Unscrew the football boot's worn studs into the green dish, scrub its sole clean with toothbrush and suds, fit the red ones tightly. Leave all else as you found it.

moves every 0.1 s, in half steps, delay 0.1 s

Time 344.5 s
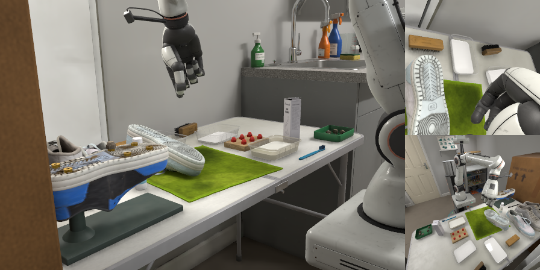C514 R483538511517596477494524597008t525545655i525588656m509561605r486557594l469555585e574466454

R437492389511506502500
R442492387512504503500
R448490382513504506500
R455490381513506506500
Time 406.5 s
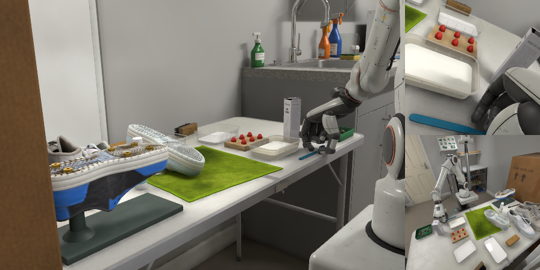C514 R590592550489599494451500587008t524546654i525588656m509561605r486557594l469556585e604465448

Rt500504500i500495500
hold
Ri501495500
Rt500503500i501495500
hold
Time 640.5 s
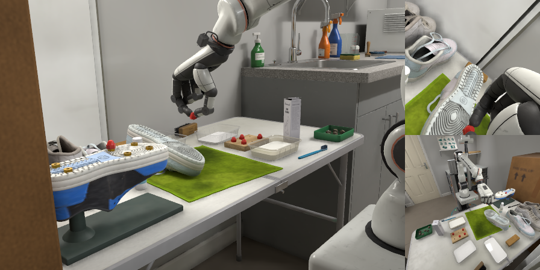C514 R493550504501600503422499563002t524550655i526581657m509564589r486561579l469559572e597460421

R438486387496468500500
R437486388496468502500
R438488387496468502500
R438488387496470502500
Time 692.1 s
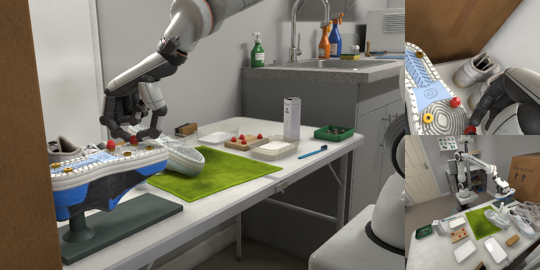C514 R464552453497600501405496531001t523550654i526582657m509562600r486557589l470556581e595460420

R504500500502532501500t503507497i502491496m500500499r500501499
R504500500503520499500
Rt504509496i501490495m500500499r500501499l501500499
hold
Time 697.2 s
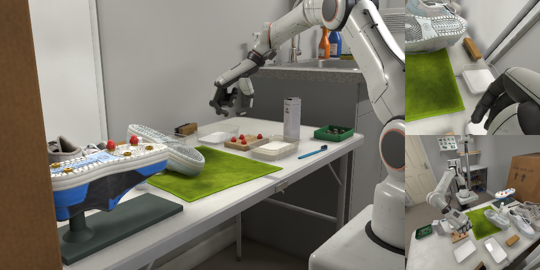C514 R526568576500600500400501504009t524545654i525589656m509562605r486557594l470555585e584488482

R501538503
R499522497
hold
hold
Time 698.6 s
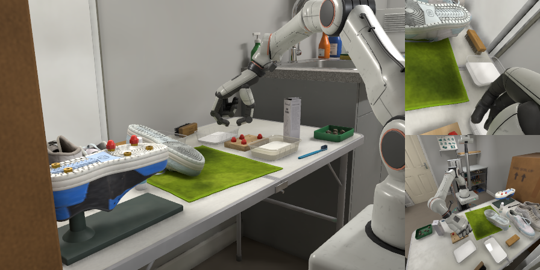C514 R526575576501600501400501504009t524545654i525589656m509562605r486557594l470555585e584488482

R500546488
R500538493
R500532496
R502526497
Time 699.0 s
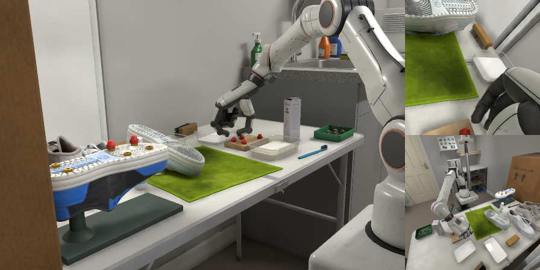C514 R526583575501600501400501503009t524545654i525589656m509562605r486557594l470555585e583489483

R501512498
hold
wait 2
Rt500505500i500495500
hold
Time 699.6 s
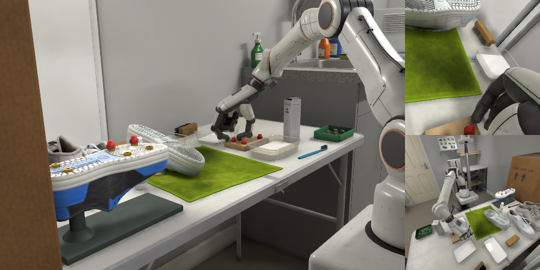C514 R526586575501600501400501503009t524545654i525588656m509562605r486557594l470555585e583490483

Ri500495500
Rt500503500i500495500
Ri500495500
Rt500499499i500499499
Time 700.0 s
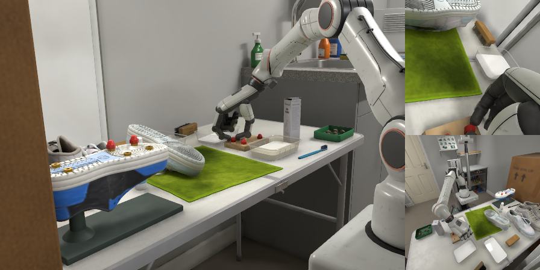C514 R526586575501600501400501503001t524550655i525583657m509562605r486557594l470555585e583489483

Rt501501498i501497497m500500498r500500498l500500498
Rt501504497i501496497m500499495r500500496l501500496
Rt501505498i501496498r500500496
R501496498t501506498i501495499m500500495r500500496l501501496
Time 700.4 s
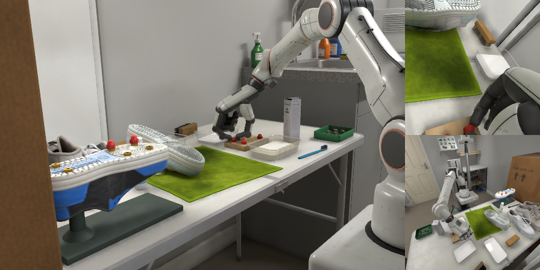C514 R526586575501600501400501503001t524549654i526581656m509561602r486557591l470555582e583490483

R501492498m500500495r500500496l501501496
R499486497m500500496r500500496
R499480497t501507498i501494498m500500496r499501496l500501497
R501474498m500500496r499501496l500501497
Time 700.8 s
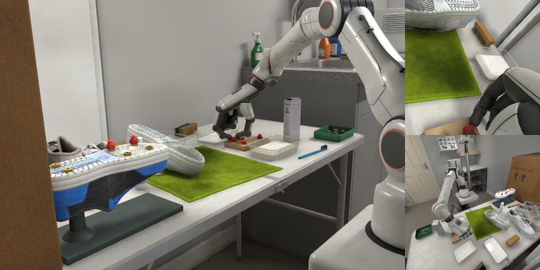C514 R526584575501600501400501503000t524550654i526581657m509561596r487557586l471556577e583489483

R501470498m500500496r500501496l500501497
R500466500t501506497m500501496r500501497l500501497
R500472500
R499486497m500502498r499502498l500501499
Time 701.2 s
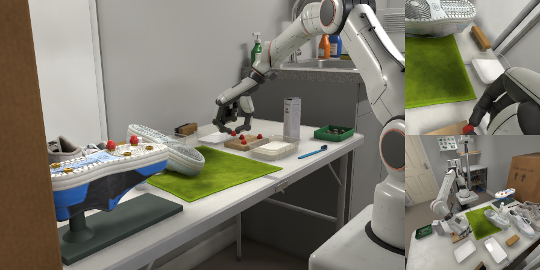C514 R526579575501600501400501504000t524550655i526581657m509562591r486558582l470558574e584488482

hold
hold
R501498498i500494497r500502499
R501482498
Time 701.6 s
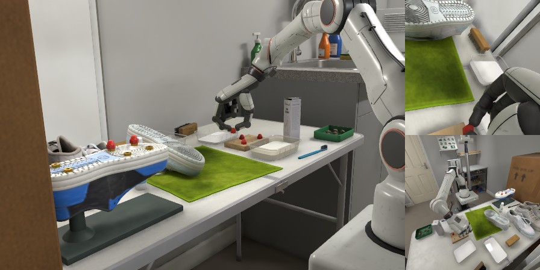C514 R526577575501600501400501503001t524550655i526581657m509564589r486559580l469559573e584487481

R500452496500498500500
R489432472500490500500
R473434434500476500500
R460446405500464500500
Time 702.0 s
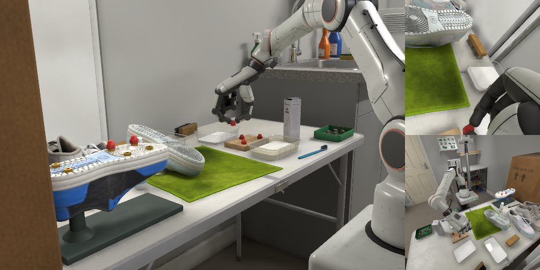C514 R525569573500600501400500500001t524550655i526581657m509564589r486561580l469559573e584485479

R452452391498456499500
R451456385497454498500
R453458386497456498500
R452458383496456500500
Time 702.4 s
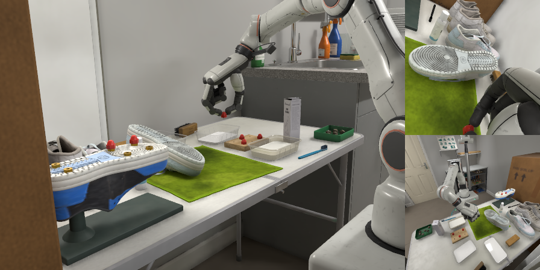C514 R515558551501600502404501471001t524550655i526581657m509564589r486561580l469559573e581478469

R451458385496456500500
R449460384496456500500
R449462384496456500500
R452468383496456500500
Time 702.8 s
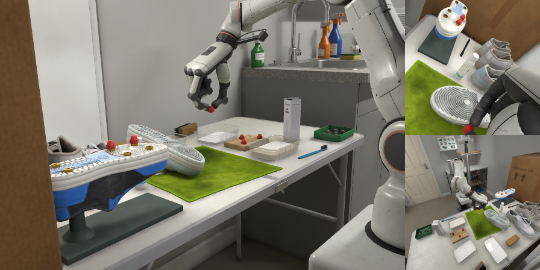C514 R503548523500600502422502438001t524550655i526581657m509564589r486561580l469559573e577472457

R452470383497456498500
R450472382497454498500
R450474382496454500500
R450476380496456500500
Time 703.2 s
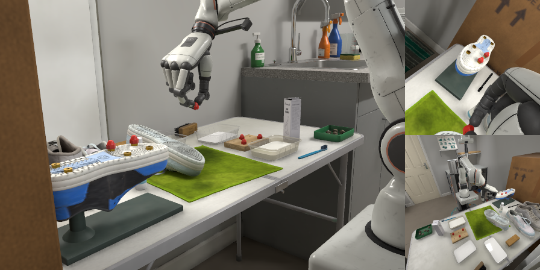C514 R492542499500600502447502415001t524550655i526581657m509564589r486561580l469559573e572470449

R451480381498456499500
R451484381498456499500
R450486382496456500500
R450488382496456500500
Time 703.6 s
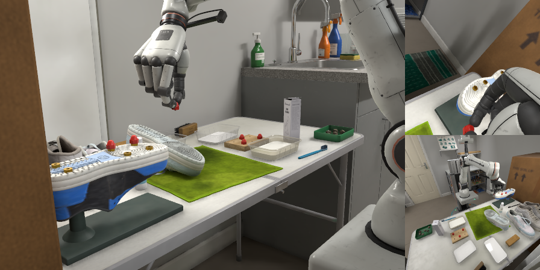C514 R482538476500600503473503404001t524550655i526581657m509564589r486561580l469559573e567470444

R450490380497456501500
R450490380497456501500
R450488380498456499500
R459500399498464499500
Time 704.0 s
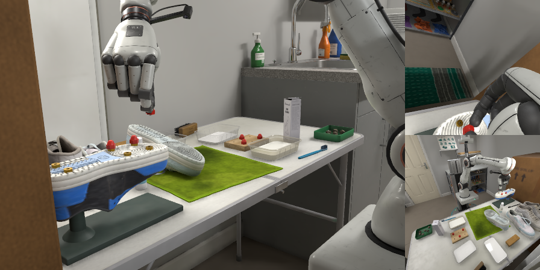C514 R470536450500600502507502400001t524550655i526581657m509564589r486561580l469559573e557474439

R470522423497472501500
R484538457497484501500
R494544482
R501532498
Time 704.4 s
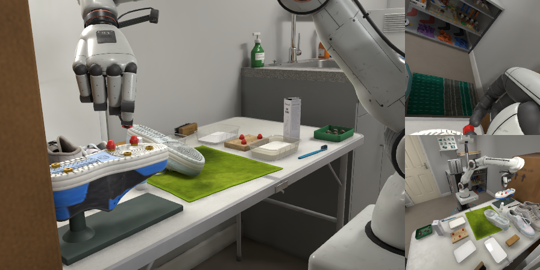C514 R463540433500600502529502404001t524550655i526581657m509564589r486561580l469559573e547478434

R503514502
hold
hold
hold
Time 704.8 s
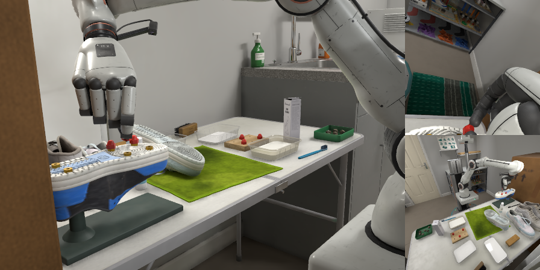C514 R463545433500600501529501404001t524550655i526581657m509564589r486561580l469559573e547479434

hold
R503498502
R505498503
hold
hold
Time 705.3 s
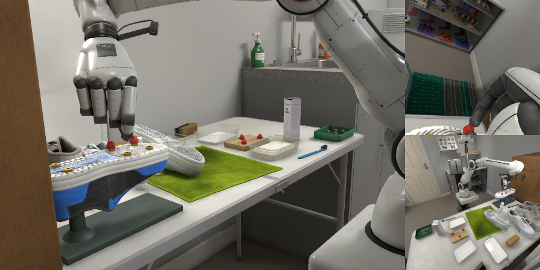C514 R463545433500600501528501404001t524550655i526581657m509564589r486561580l469559573e548478434

hold
R502516501
R501534503
R502532501
R502518501500504500500
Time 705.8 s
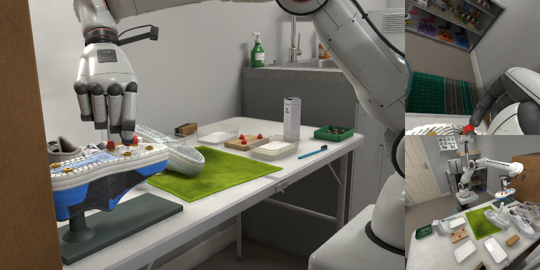C514 R463549433500600501528501404001t524550655i526581657m509564589r486561580l469559573e547479434

R502506501499522502500
R503502502499546502500
R502502504502564501500
R502502504502574501500
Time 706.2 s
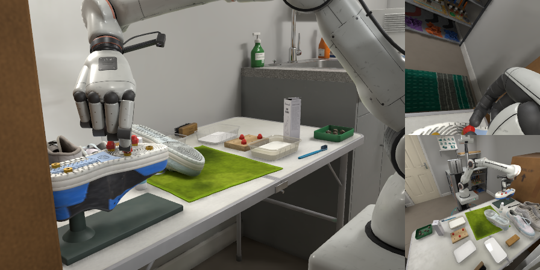C514 R463551434501600501511501401002t524549655i526581657m509564589r486561580l469559573e551476435

R502502504501580503500
R504502505500580504500
R504502505500578504500
R504502505501578503500
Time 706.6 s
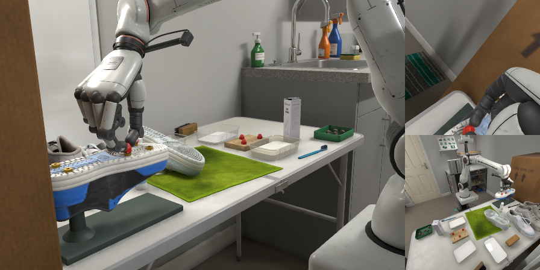C514 R462551434501600501455501411002t524549655i526581657m509564589r486561580l469559573e567467431

R505502503502574504500
R505502503502568504500
R505502503501560503500
R505502503502556501500
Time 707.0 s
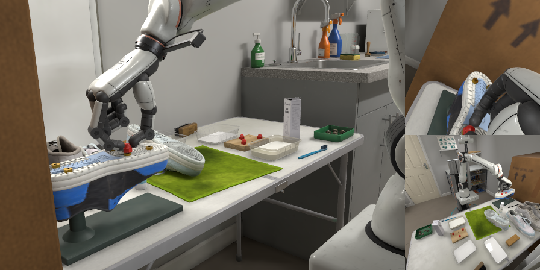C514 R463551435501600500415501448002t525549654i526581657m509564589r486561580l469559573e583462425

R503502502503548502500
R503502502503538502500
R503498502502520501500
R502496501
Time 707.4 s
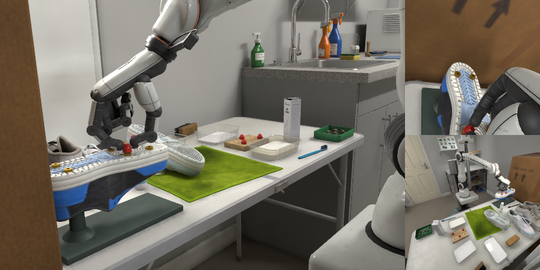C514 R463551435500600500402500481002t525549654i526581657m509564589r486561580l469559573e591461421

R502494501
hold
hold
R502492501t500505498i501495498
R502492501500498500500t500502499i500498499
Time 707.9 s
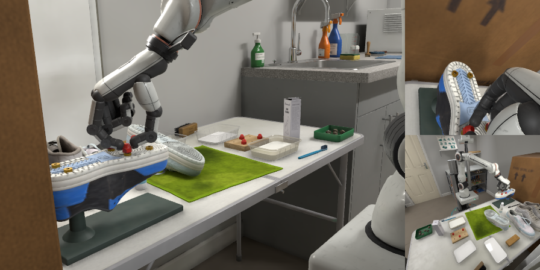C514 R463550435500600501401500484001t525550655i526581657m509564589r486561580l469559573e592460421

R502490501499484502500t500499500i500501500
R503492499499464502500t500497501i500502500
R500496500499450502500t500493500i499508500m500499506r500499502l500499502
R501498498496442502500t500495500m500498510r500497509l501497508
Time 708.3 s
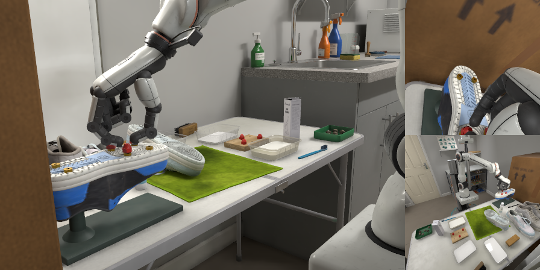C514 R463549435499600501408500461005t525548655i525584657m509563591r486560580l469559573e588461423

R501502498496436502500t500498500m500498511r500499507l500499506
R501504498496428502500m499500508r500499503l500499503
R501504498496418500500m500500503r500500503l500500502
R501502498497412498500m500500503
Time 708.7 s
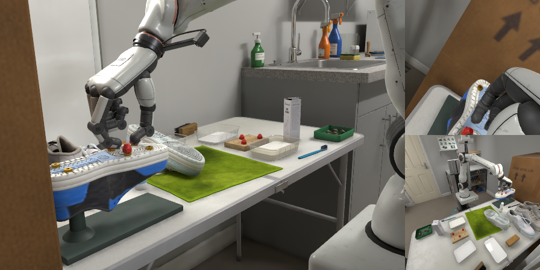C514 R463549434497600500435498424009t525545655i525589657m509562602r486558587l469557579e579463427

R501504498498410496500m500500503r500500503l501500502
R501508498498410496500r500500503l501500502
R501508498499418494500r500500503l501500502
R504508498499434494500l500500502
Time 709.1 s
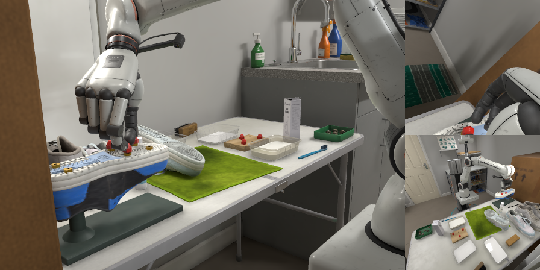C514 R463550434498600498496498400008t525545655i525589657m509561605r486558591l469556582e559471434

R502506497499460494500r500499502l500499502
R503502499
hold
Rl501500500
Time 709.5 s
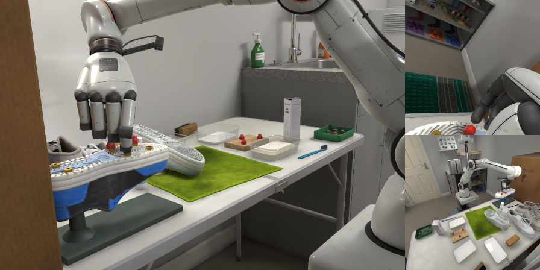C514 R463551433501600497521497402008t525545655i525589657m509561605r486557594l469555584e548478435

R503500499500500500500
hold
Rt500505500i501494500
hold
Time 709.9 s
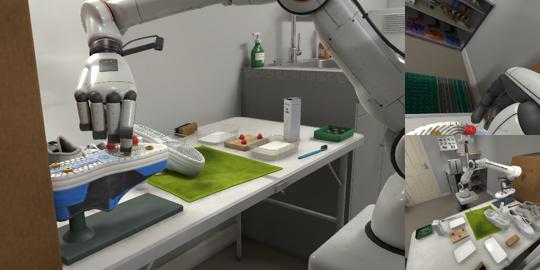C514 R463552433501600497521497402006t525547655i525587657m509561605r486557594l470555584e548478435

Ri501494500
Rt500498499i501494499
R503498499t500500499i500498499
Rt500503498i500497498m500500498r500500498l500500498
R502498501500514500500m500500496r500500496l500500497
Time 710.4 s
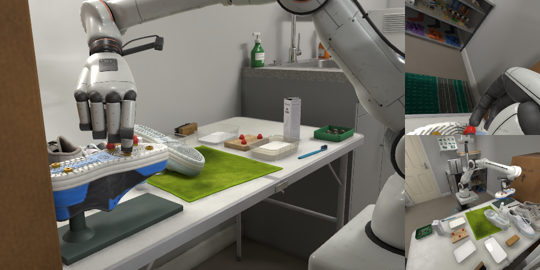C514 R463551433501600497521497402003t524547655i526582657m509562605r486557594l470555584e548478435

R501498503500540500500t500505499i500496499m500500495r500500496l501500496
R502498504502564501500m500500495r500500496l501501496
R502498504501580503500m500500495r500500496l501501496
R502500504501586503500i501496498m500500496r500501496l500501497
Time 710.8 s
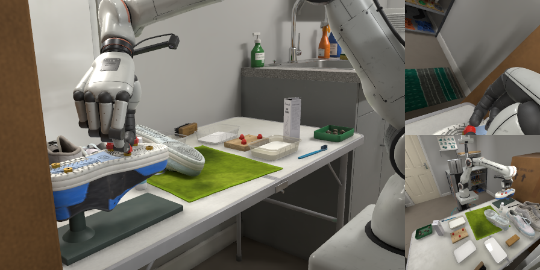C514 R463551434501600498486498401002t524549655i526582657m509562599r486557588l470556579e555473435

R504500505501588503500m500501498
R505500503502586504500r499501499
R505500503502582504500m500500501l500500501
R505500503501576506500r500501501
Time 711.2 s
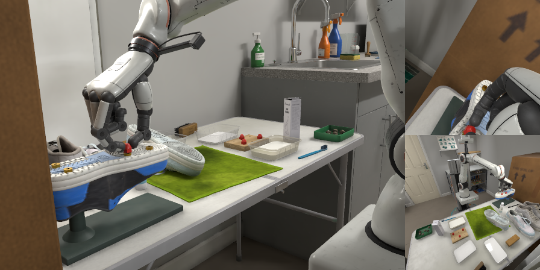C514 R463551434500600498428498430002t524549655i526582657m509563596r486558585l470557577e575464429

R506500501502568504500
R504500500502560504500
R504500500503554502500
R504500500502548501500
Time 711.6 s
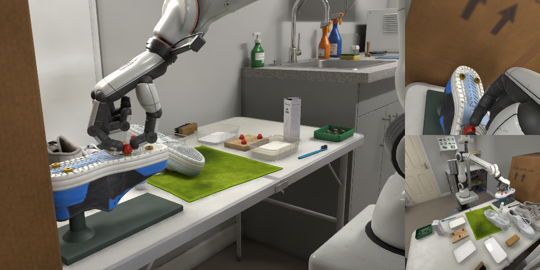C514 R463551435497600499403497477002t524549655i526582657m509562597r486559586l469557578e592461421

R504500500502542501500
R504500500502538501500
R504500500502536501500
R504500500503536499500
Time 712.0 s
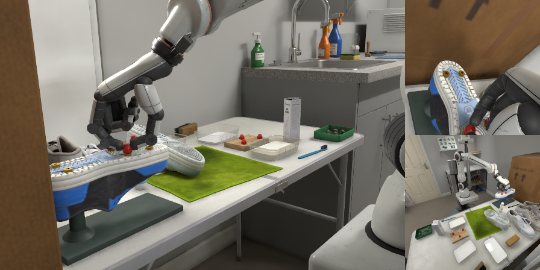C514 R463551435497600500400497504002t524549655i526582657m509562597r486559586l469557578e596460420

R504500500503536499500
R504500500503536499500
R504500500503540499500
R504500500503546499500
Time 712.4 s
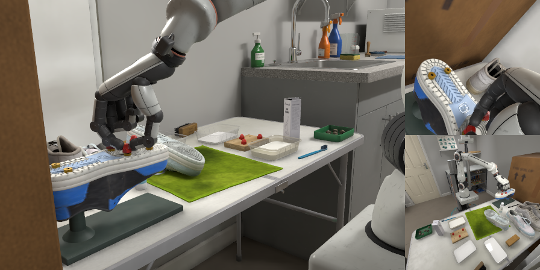C514 R463551435497600501405497532002t524549655i526583657m509562597r486559586l469557578e598460419

R504500500502550501500t502504498i501494497m500500499r499500499
R504500500503560499500r499500498l501500499
R504500500503574499500t501505498i501493497m500501498l501501498
R503500499503584499500m500501497r500501497
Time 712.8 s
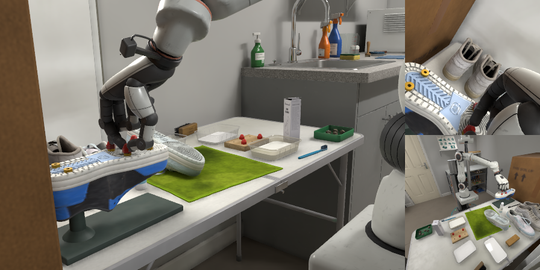C514 R464551435497600502427496568001t526550655i526582657m509562596r486559585l470557577e595460419

R503500499501590498500t500507497i501491496l500501498
R503500499501590498500t500508497m500500497r500501497l500501498
R502500497502590497500t500509496i502491495l500501498
R502500497500592496500i502490495m500501497r500501498
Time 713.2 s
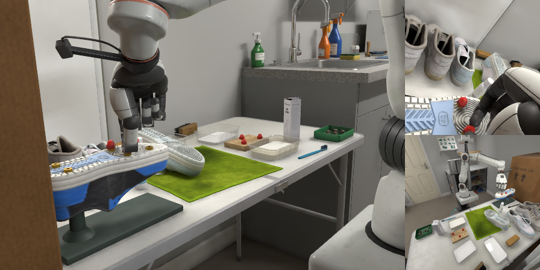C514 R464551434498600504485496599002t526549655i526581657m509563592r486560582l469559575e578463416

R501500498499592497500
R501500498499590497500t500510496r500501498l500500499
R501500498499584497500
R499502497499570497500
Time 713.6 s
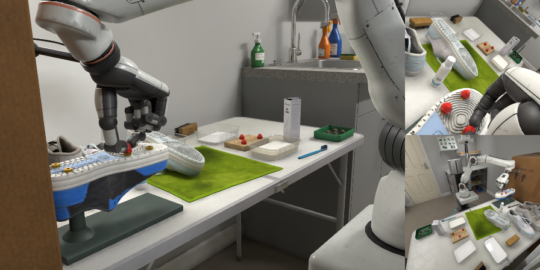C514 R465551434501600504551496586002t525549655i526581657m509564590r486560580l469559573e556472413

R500502500499544497500
R500502500
hold
hold
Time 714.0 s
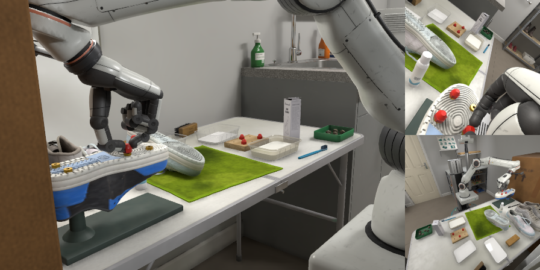C514 R465551433502600504572496570002t525549655i526581657m509564590r486561580l468559573e545479414

R502500501t500505498i501495497
R502498501500494500500t499500500i500499500
R503494502500468500500t500499500i500501500
R502488504498438499500t500498500i500502500
R503488502498420499500t501497500i500503500
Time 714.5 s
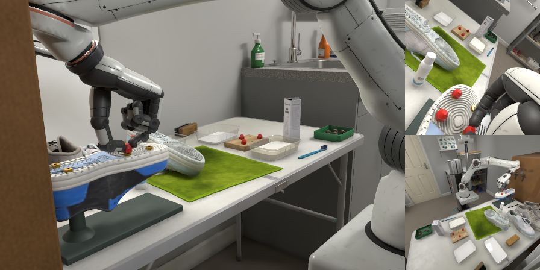C514 R464551434502600504564495577003t525549655i526581658m509564590r486561580l468559573e548477413

R503492502499412502500t500497500i499504500
R503496502499408502500t500497500i499506500m500498507r500499502l501497504
R503496502499404502500t499499499i499504499m500498510r500497509l501498504
R503496502499406502500i500502499m500498510r500499507l501498508
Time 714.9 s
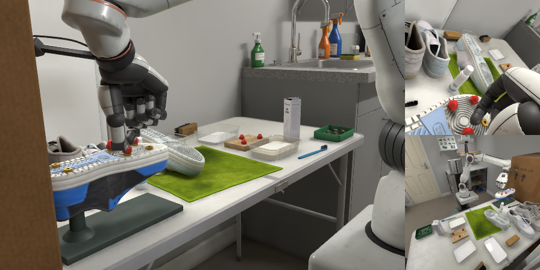C514 R464550435501600504505496600008t525545655i525586657m509563592r486560580l469558574e567466414

R503496502501406503500m500500508r500499504
R501496503500408504500m500500503r500500503l500500504
R502498501498414503500m499501503l501500503
R501496503499426502500r500500503
